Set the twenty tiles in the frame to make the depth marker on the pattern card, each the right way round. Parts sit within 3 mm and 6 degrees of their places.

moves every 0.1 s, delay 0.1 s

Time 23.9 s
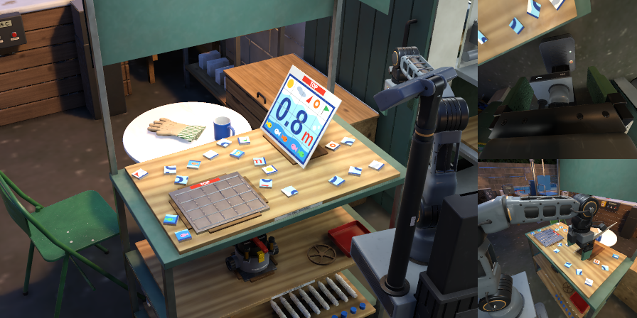C534 R637763716500600501596500528094e648718631

hold
B505500503
B516500512
B531501523
B545501533
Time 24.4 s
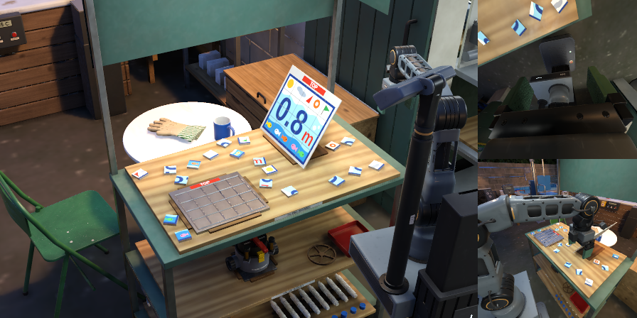C534 R633763719500600501595500530094e647718634

B555502539
R499500501 B558502542
B557502541
B550502535
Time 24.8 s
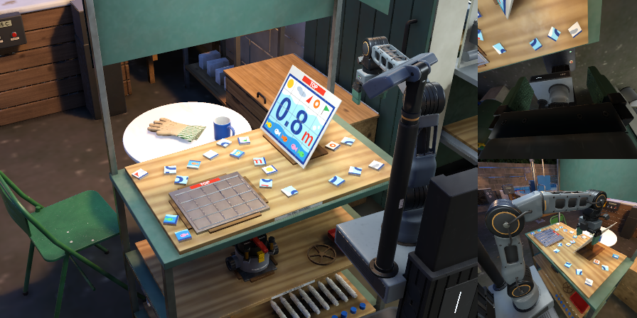C534 R613763738500600501591500541094e638718653

B539501528
B523501516
R502499498
hold
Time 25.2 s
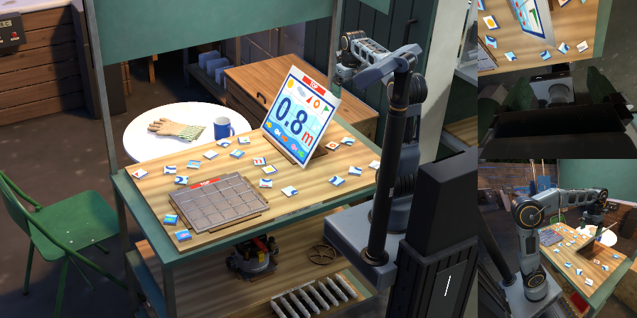C534 R599763748500600500588500547094e628718668

hold
hold
R487513490500489500468
R475527479500477500500
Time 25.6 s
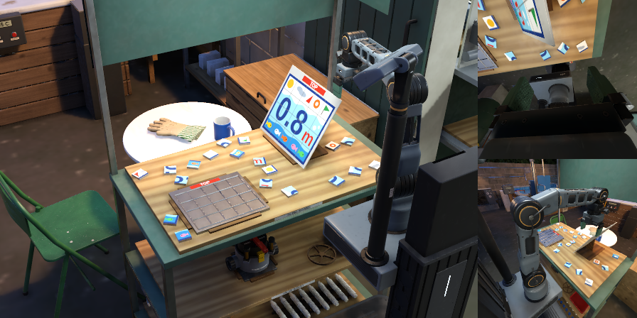C534 R598765747500600501586500552094e629717667

R467537473500471500500
R466541472500469500500
R466543472499469500500
R466544472499469501500
